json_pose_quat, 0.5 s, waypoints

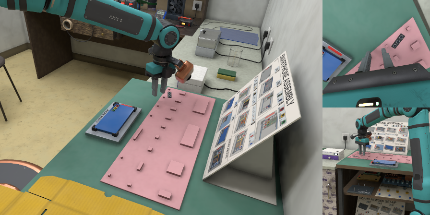R 521 486 48, 0 -1 -100, 52 85 -1, 31. Camera 749 -311 523, -21 81 -55, 95 31 9
{"arm": {"position": [0.521, 0.486, 0.048], "rotation": [0.000, -0.269, -0.963, 0.003], "gripper": 0.031}}

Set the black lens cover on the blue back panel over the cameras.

{"arm": {"position": [0.550, 0.549, 0.047], "rotation": [0.000, -0.590, -0.807, 0.002]}}
